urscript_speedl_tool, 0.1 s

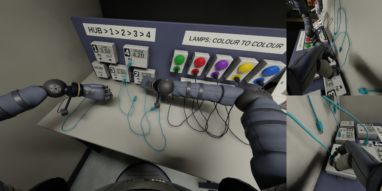R 31 439 488, 15 67 73, -97 -7 25, 2, tips 17 36 124, 16 61 125, 7 45 63, -10 43 56, -22 42 51. L -205 402 372, 20 67 71, -96 0 28, 18, tips 15 -23 124, 15 -69 125, 6 -43 74, -10 -40 66, -21 -39 59. Base. Head 0 48. Camera 1321, 0 74 67, 100 0 0

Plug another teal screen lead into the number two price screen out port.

speedl(in_tool([-0.017, -0.008, 0.021, 0.00, 0.00, 0.00]), a=5) # right
rq_move(255) # right
set_thumb([0.000, 0.000, 0.000]) # right
set_index([0.000, 0.000, 0.000]) # right
set_middle([0.000, 0.000, 0.000]) # right
set_ring([0.000, 0.000, 0.000]) # right
set_little([0.000, 0.000, 0.000]) # right
speedl(in_tool([0.000, 0.000, 0.000, 0.00, 0.00, 0.00]), a=5) # left
rq_move(208) # left
set_thumb([0.000, 0.000, 0.000]) # left
set_index([0.000, 0.000, 0.000]) # left
set_middle([0.000, 0.000, 0.000]) # left
set_ring([0.000, 0.000, 0.000]) # left
set_little([0.000, 0.000, 0.000]) # left
set_base([0.000, 0.000, 0.00])
set_head([0.00, 0.00])
